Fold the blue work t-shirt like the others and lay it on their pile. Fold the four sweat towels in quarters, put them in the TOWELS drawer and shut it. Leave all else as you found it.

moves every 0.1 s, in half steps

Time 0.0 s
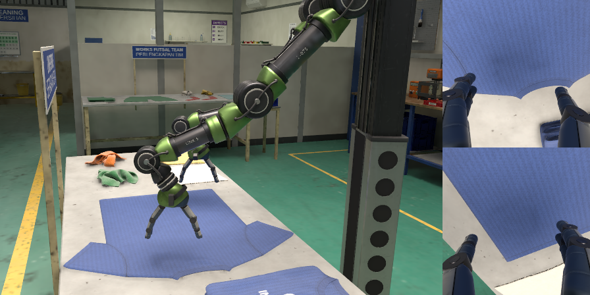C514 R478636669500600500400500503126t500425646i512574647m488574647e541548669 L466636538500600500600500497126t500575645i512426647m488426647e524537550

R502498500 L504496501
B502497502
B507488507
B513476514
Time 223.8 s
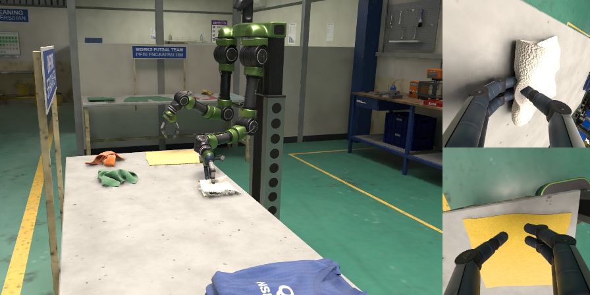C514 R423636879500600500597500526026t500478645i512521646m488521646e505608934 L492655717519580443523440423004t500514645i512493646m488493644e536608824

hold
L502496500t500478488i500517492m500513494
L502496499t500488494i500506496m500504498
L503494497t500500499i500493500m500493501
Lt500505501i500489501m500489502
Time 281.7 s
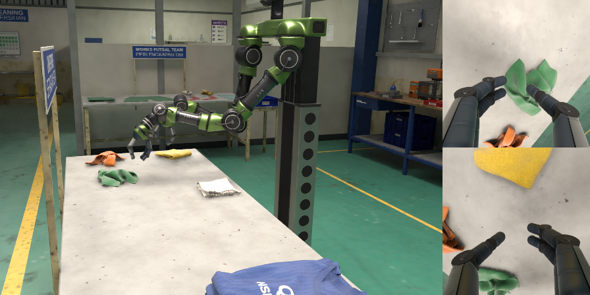C514 R421629811489599500598511485036t500473646i512526647m488526647e520606836 L403630732481598497418482446032t500525646i512476647m488476647e514585741

R414472463498466506500 L474538495495542486500
R422474465498468506500 L478534496495540488500
R432476468499472504500 L480528497497536489500
R444480475499478504500 L486522496498528491500
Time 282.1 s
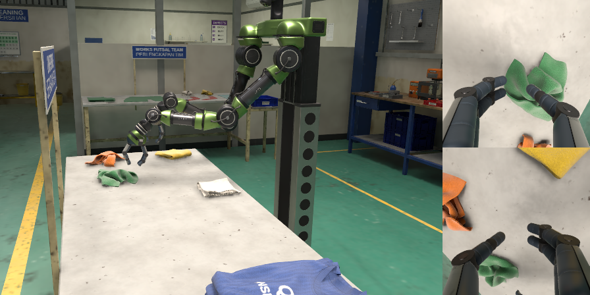C514 R407625804487599497599513504036t500473646i512526647m488526647e508603833 L398637731489599497406489468032t500525646i512476647m488476647e508580739

R457484481499484502500 L488516497498522493500
R476490488498490501500 L494510498
hold
R499496498
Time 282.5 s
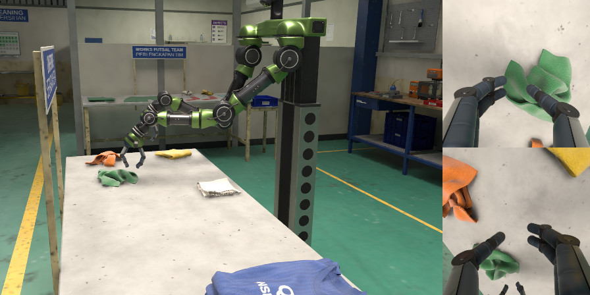C514 R401623802487599495598514512036t500473646i512526647m488526647e503601832 L396639731492600497403491477032t500525646i512476647m488476647e505576738

hold
hold
hold
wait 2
L501498502
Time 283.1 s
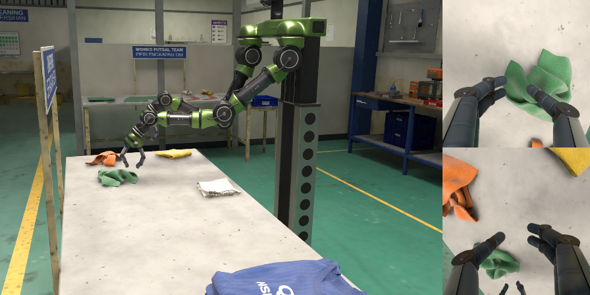C514 R401623802487599495598514512036t500473646i512526647m488526647e503601832 L396639731492600497403491477032t500525646i512476647m488476647e505576738

hold
hold
hold
L504504499500502500500
L504512499
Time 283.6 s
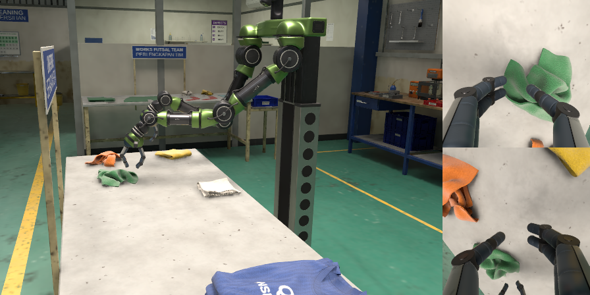C514 R401623802487599495598514512036t500473646i512526647m488526647e503601832 L396640731492600497403491478032t500525646i512476647m488476647e505576738

L505524497
L505534495502502499500
L505538495502504499500
L507540496
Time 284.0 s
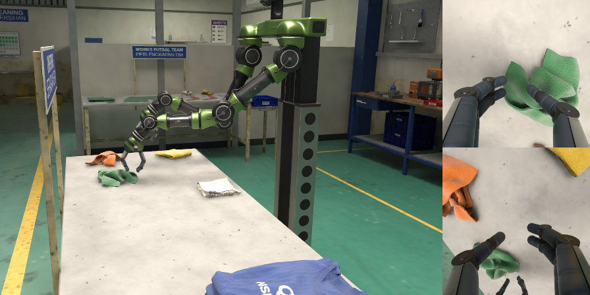C514 R401623802487599495598514512036t500473646i512526647m488526647e503601832 L397645731492600498403492479032t500525646i512476647m488476647e503575738

L507540496500504500500
L507540496500504500500
L507538496500504500500
L507538496
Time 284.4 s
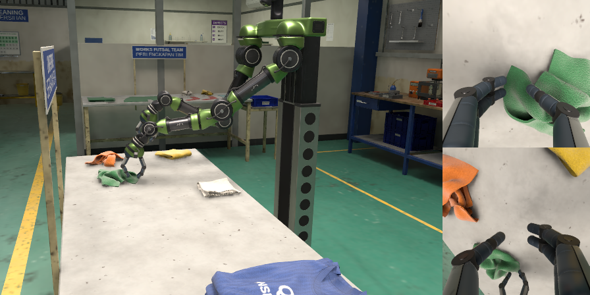C514 R401623802487599495598514512036t500473646i512526647m488526647e503601832 L397652730493600498402493481032t500525646i512476647m488476647e502572737

L505532497502502501500
L505524497502502501500
L505512497
hold
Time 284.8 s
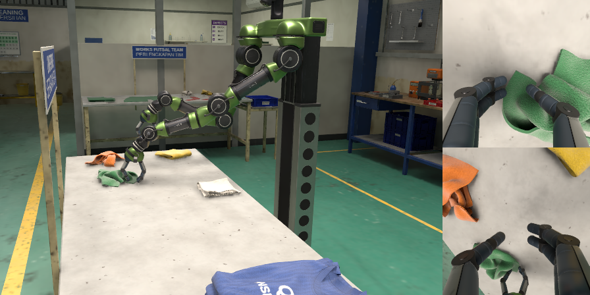C514 R401623802487599495598514512036t500473646i512526647m488526647e503601832 L397656730493600499402493483031t500525646i512476647m488477646e497567736

Lm500498501
hold
hold
Lm500497502
Lt500495500i500505500m500502501
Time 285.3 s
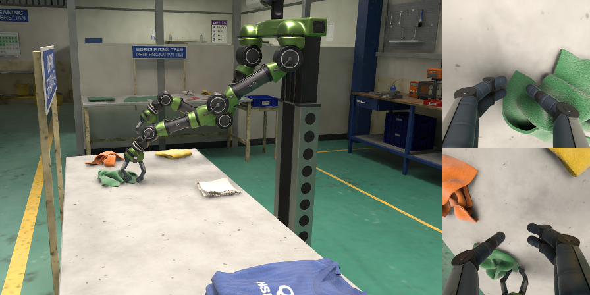C514 R401623802487599495598514512036t500473646i512526647m488526647e503601832 L397656730493600500402493483031t500525646i512476647m488477646e497566736

Lm500503501
Lt500495500i500505500
Lt500495500i500505500m500503501
Lt500495500i500505500m500502501
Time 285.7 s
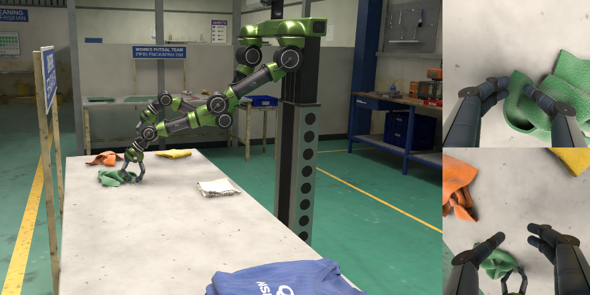C514 R401623802487599495598514512036t500473646i512526647m488526647e503601832 L397657730492600500402493483022t500520646i512481647m488481645e497566736

Lt500495500i500505500m500502501
Lt500495500i500505500m500502501
Lt500495500i500505500m500502501
Lt500495500i500505500m500503501
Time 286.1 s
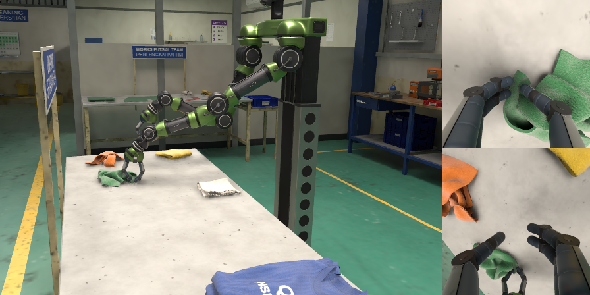C514 R401623802487599495598514512036t500473646i512526647m488526647e503601832 L397656730492600499402492483011t500514645i512487647m488485646e497566736

Lt500495500i500505500
Lt500495500i500505500m500503501
Lt500495500i500505500m500503501
L512508501t500501500i500506500m500503501
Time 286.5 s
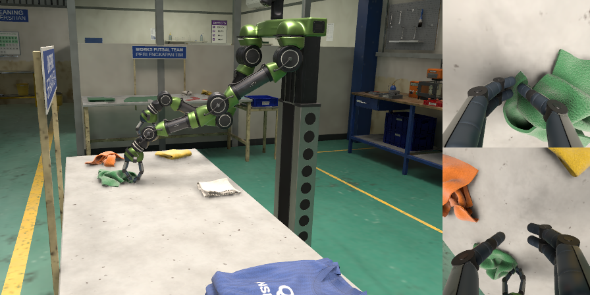C514 R401623802487599495598514512036t500473646i512526647m488526647e503601832 L396656730492600499402492483004t500510646i512491647m488489646e497566736

Li500507499m500504500
Lt500501500i500508499m500505500
Li500507499m500505500
Lm500505500
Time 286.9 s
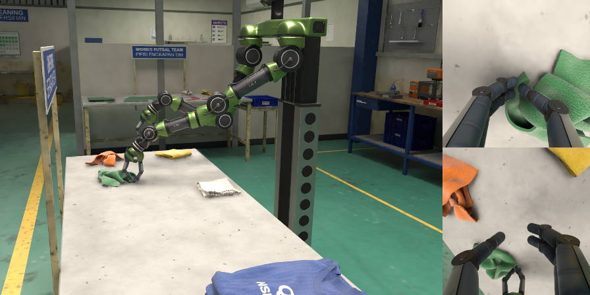C514 R401623802487599495598514512036t500473646i512526647m488526647e503601832 L397657730492600499402492483001t500512645i512495648m488493647e497566736

Lm500505500
Li500503499m500506500
Lt500494498i500507497m500505498
Lt500484493i500515493m500512494
Lt500476487i500522488m500519489
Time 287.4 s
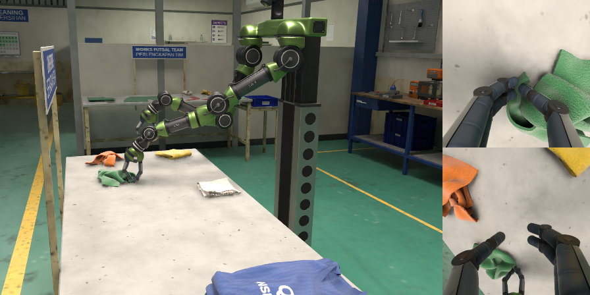C514 R401623802487599495598514512036t500473646i512526647m488526647e503601832 L397657730492600499402492483000t500512645i512496648m488496647e497566736

Lt500474485i500524487m500520488
hold
hold
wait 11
L516502502
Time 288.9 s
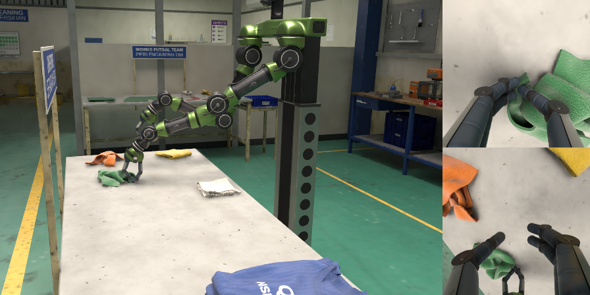C514 R401623802487599495598514512036t500473646i512526647m488526647e503601832 L396657730492600499402492483000t500510645i512497647m488497646e497566736

L526496505
L535488507500498500500
L541482509499498502500
L547482510499498502500
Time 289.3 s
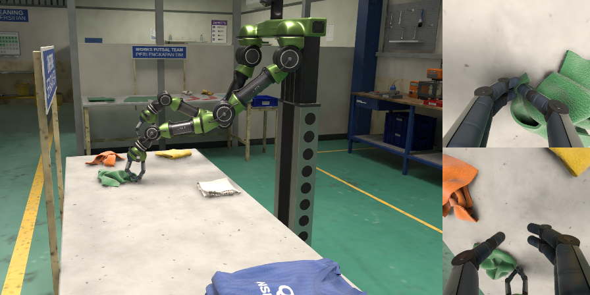C514 R401623802487599495598514512036t500473646i512526647m488526647e503601832 L401656731492600499402492482000t500510645i512497647m488497646e506578737

L551486511499498502500
L559492513500496500500
L563494512500496500500
L565496513500496500500
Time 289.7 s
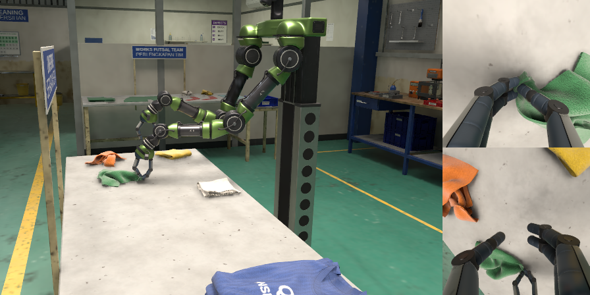C514 R401623802487599495598514512036t500473646i512526647m488526647e503601832 L410654733491600499402491480000t500510645i512497647m488497646e518589738

L567496513500496500500
L567498513
L567498513500496500500
L567498513
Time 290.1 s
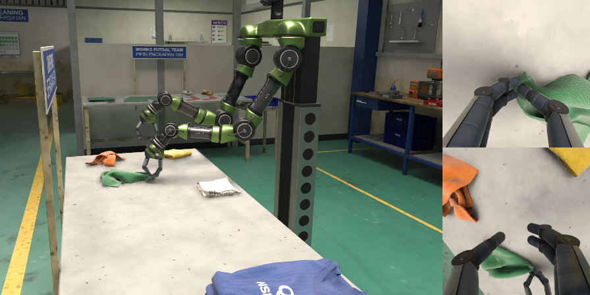C514 R401623802487599495598514512036t500473646i512526647m488526647e503601832 L421653735491600498403491478000t500510645i512497647m488497646e530596739

L567498513501496498500
L569498512501496498500
L569498512
L569498512498496499500
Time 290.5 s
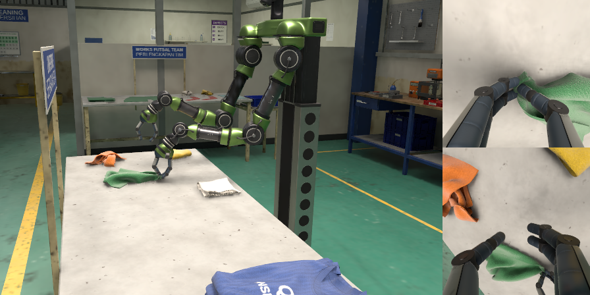C514 R401623802487599495598514512036t500473646i512526647m488526647e503601832 L432653737491600498403491476000t500510645i512497647m488497646e541602740

L569498512500496500500
L571500512500496500500
L571500512500496500500
L569500512
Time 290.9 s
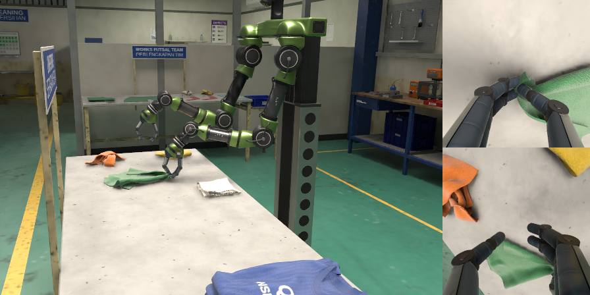C514 R401623802487599495598514512036t500473646i512526647m488526647e503601832 L444653739491600498404491474000t500510645i512497647m488497646e552605740

L565498511501496498500
L558498509
L551500509
R502498501 L542500507500498500500
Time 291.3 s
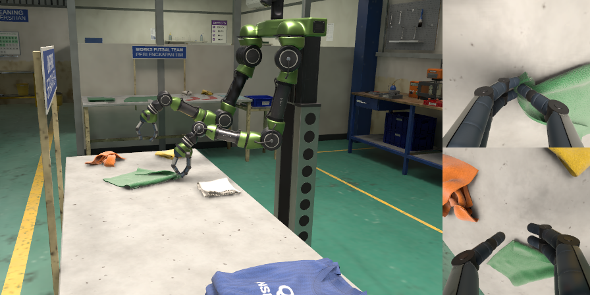C514 R401623802487599495598514512036t500473646i512526647m488526647e503601832 L454653741491600498404491472000t500510645i512497647m488497646e562607740

L533500507
L522500504
hold
hold
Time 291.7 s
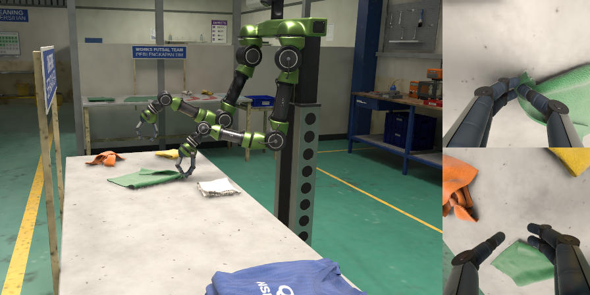C514 R401623802487599495598514512036t500473646i512526647m488526647e503601832 L458653742491600498405491471000t500510645i512498647m488497646e566608740

hold
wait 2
R505500489t500505500i500495500m500495500
R507502475500502500500t500506500i500494500
R509504459501506498500m500495500
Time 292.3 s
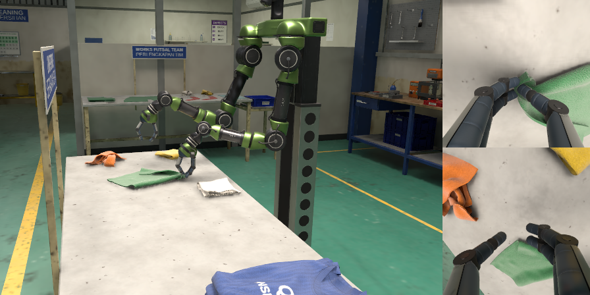C514 R401623800487599495598514512030t500476646i512523647m488523647e503601831 L458653742491600498405491471000t500510645i512498647m488497646e566608740

R510506447501508496500t500501500i500498500m500499500
R513510435501510496500t500507498i500494499m500495499
R515514425501510496500t500502500i500497500m500497500
R517516420501512496500t500506498i500495498m500495498
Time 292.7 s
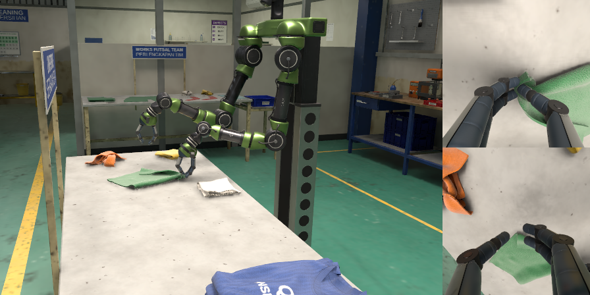C514 R403625790489599496599511506020t500482645i512518647m488519646e501599827 L458653742492600498405491471000t500510645i512498647m488497646e566608740

R517518418501512496500t500499501i500499500m500501500
R517522420499512496500i500501500m500500501
R518522422499512496500t500498501i500501501m500501501
R520524423500512494500 L502498501
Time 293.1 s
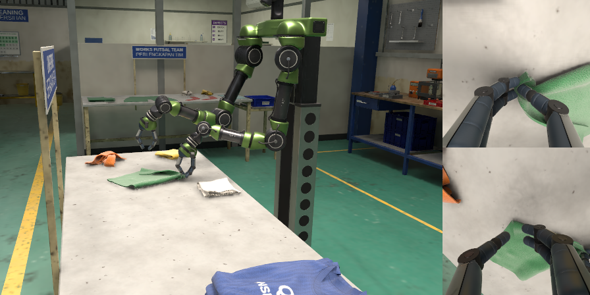C514 R405629776491600497600509499020t500481646i512518646m488518647e500597820 L458653742491600498405491471000t500510645i512498647m488497646e566608740

R520526423502512494500
R520528425502512494500
R519532426502514494500
R521536429502514494500
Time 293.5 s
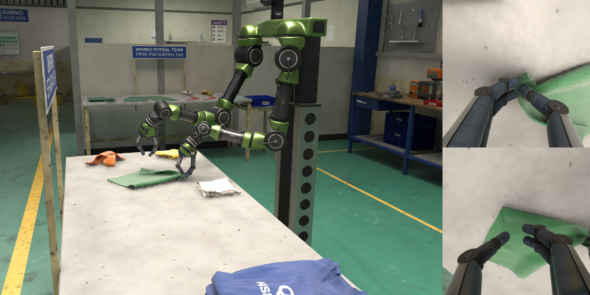C514 R408634763495600498600505491020t500481646i512518647m488518647e497594813 L458653742491600498405491471000t500510645i512498647m488497646e566608740

R521538429502514494500
R520538437501512496500
R518534447501510496500
R515528456499508496500
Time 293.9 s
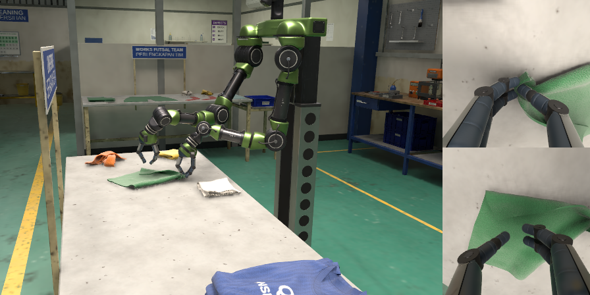C514 R412641751498600500599502484020t500481646i512518647m488518647e495589806 L458653741491600498405491471000t500510645i512498647m488497646e566608740

R510520468499506498500
R507512481
R504506493500502500500
R502500499
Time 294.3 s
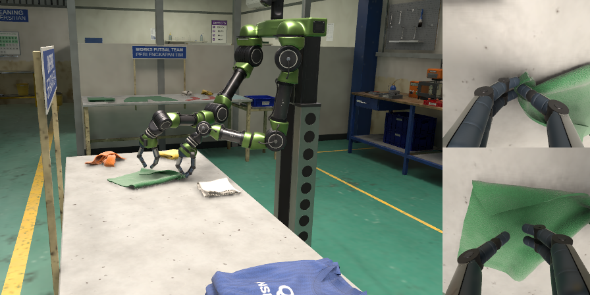C514 R413644747499600499598501481020t500481646i512518647m488518647e494587803 L458653741491600498405491471000t500510645i512498647m488497646e566608740

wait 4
R501498502
hold
hold
R498502501
R494506500
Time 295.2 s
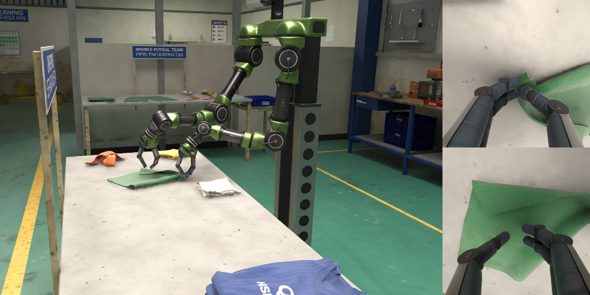C514 R412644747499600500598501481020t500481646i512518647m488518647e494587803 L458653742491600498405491471000t500510645i512498647m488497646e566608740

R492510500
R492514500500498500500
R492516500
R491516502
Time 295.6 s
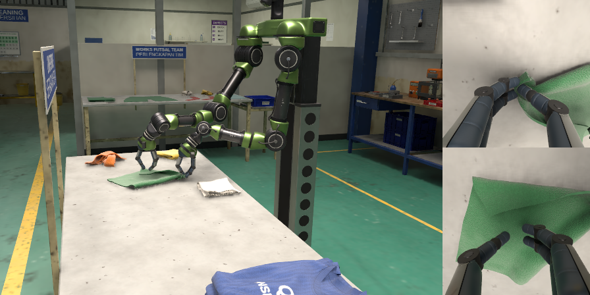C514 R411647747500600500598500482020t500481646i512518647m488518647e493586802 L458653741491600498405491471000t500510645i512498647m488497646e566608740

R491516504500498500500
R491518504
R492518506500498500500
R492518508
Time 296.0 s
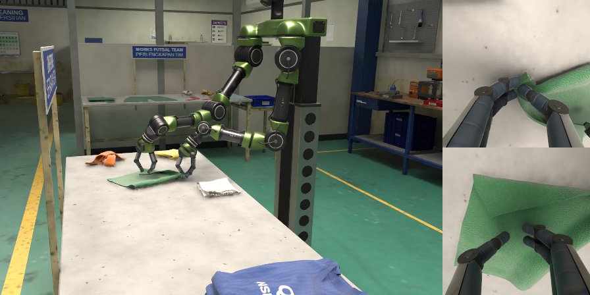C514 R409650747500600500599500483020t500481646i512518647m488518647e491584801 L458653742491600498405491471000t500510645i512498647m488497646e566608740

R493518511500498500500
R495516513500496500500
R500514516
R503512521
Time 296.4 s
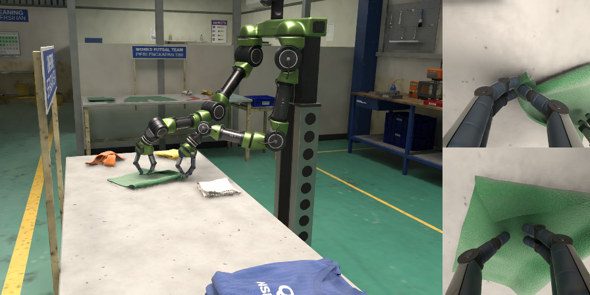C514 R408653749500600500599500485020t500481646i512518647m488518647e491584802 L458653741491600498405491471000t500510645i512498647m488497646e566608740

R508510527499498502500
R512508532
R514504533500496500500
R514502533500496500500
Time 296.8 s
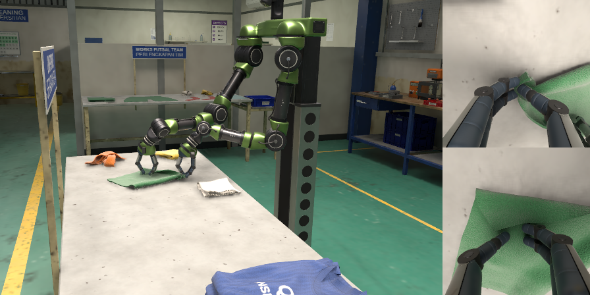C514 R410655755500600500599500486020t500481646i512518647m488518647e494589806 L458653742491600498405491471000t500510645i512498647m488497646e566608740

R512500532500496500500
R512500532500496500500
R512500532500496500500
R514498533500496500500
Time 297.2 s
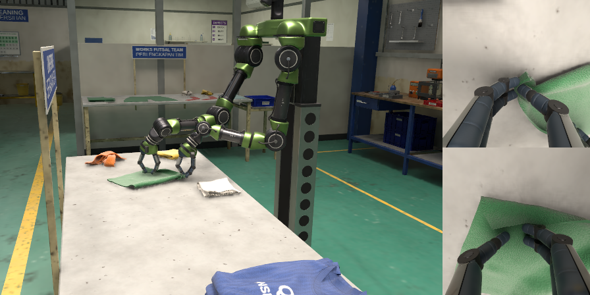C514 R411655760499600500599501489020t500481646i512518647m488518647e497592811 L458653742491600498405491471000t500510645i512498647m488497646e566608740

R514498533
R512498532500496500500
R513498530500496500500
R513500530500496500500
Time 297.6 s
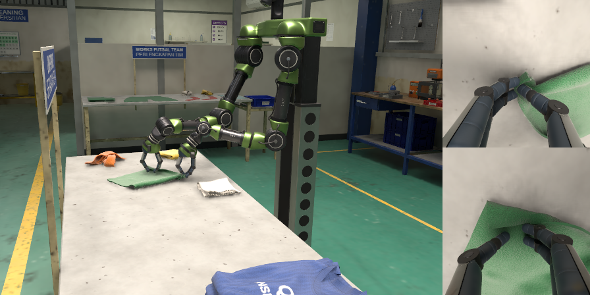C514 R414655765499600500600500491020t500481646i512518647m488518647e500596815 L458653742491600498405491471000t500510645i512498647m488497646e566608740

R512498532500496500500
R514500533500496500500
R514498533500496500500
R516498533500494500500
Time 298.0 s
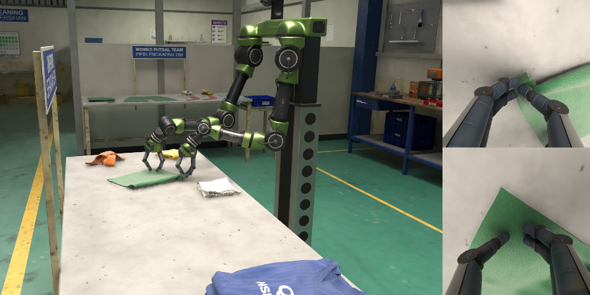C514 R416655771499600500600500493020t500481646i512518647m488518647e504599819 L458653742491600498405491471000t500510645i512498647m488497646e566608740

R514498533500494500500
R514498535
R512498532500496500500
R511498530500494500500
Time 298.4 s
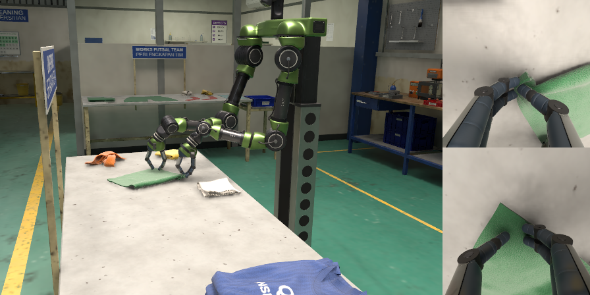C514 R418655776500600499600500496020t500481646i512518647m488518647e508601823 L458653742491600498405491471000t500510645i512498647m488497646e566608740

R509498527500494500500
R508496527500494500500
R506494524500492500500
R505488522500492500500
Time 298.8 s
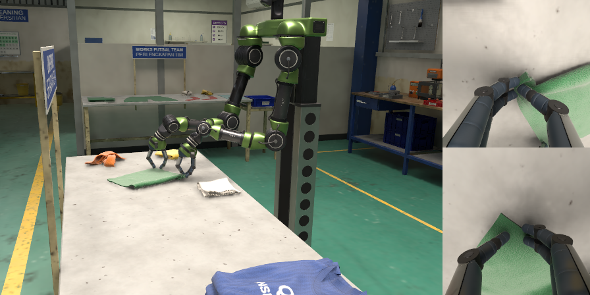C514 R419654781500600499600500501020t500481646i512518647m488518647e510602826 L458653742491600498405491471000t500510645i512498647m488497646e566608740

R505484520500492500500
R503480519500492500500
R504476517500492500500
R502474515500492500500
